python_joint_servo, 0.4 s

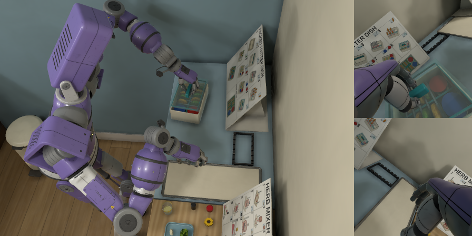R joints 61 35 -47 129 31 -106 60, 435 -101 183, -1 0 -100, 100 -1 -1, 63, tips 15 8 125, 23 86 125, 6 85 126, -10 40 66. L joints 103 85 -108 124 52 -42 43, 411 304 119, 0 0 -100, -98 22 -1, 12, tips 15 -33 124, 24 -60 125, 6 -60 125, -10 -43 55. Torso joints 503. Base. Camera 512 -770 1395, -9 58 -81, 100 5 -8
right.servo_j([1.058, 0.603, -0.821, 2.256, 0.534, -1.850, 1.040])
right.gripper.move(0.063)
right.move_thumb(0.015, 0.008, 0.125)
right.move_index(0.023, 0.086, 0.125)
right.move_middle(0.006, 0.085, 0.126)
right.move_ring(-0.010, 0.040, 0.066)
left.servo_j([1.789, 1.485, -1.887, 2.171, 0.906, -0.731, 0.751])
left.gripper.move(0.012)
left.move_thumb(0.015, -0.033, 0.124)
left.move_index(0.024, -0.060, 0.125)
left.move_middle(0.006, -0.060, 0.125)
left.move_ring(-0.010, -0.043, 0.055)
torso.move(0.503)
base.move(0.000, 0.000, 0.000)

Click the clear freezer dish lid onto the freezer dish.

right.move_thumb(0.015, 0.007, 0.125)
left.servo_j([1.736, 1.459, -1.905, 2.148, 0.816, -0.691, 0.827])
left.gripper.move(0.000)
left.move_thumb(0.016, -0.043, 0.121)
left.move_index(0.023, -0.054, 0.123)
left.move_middle(0.006, -0.056, 0.123)
left.move_ring(-0.010, -0.042, 0.056)
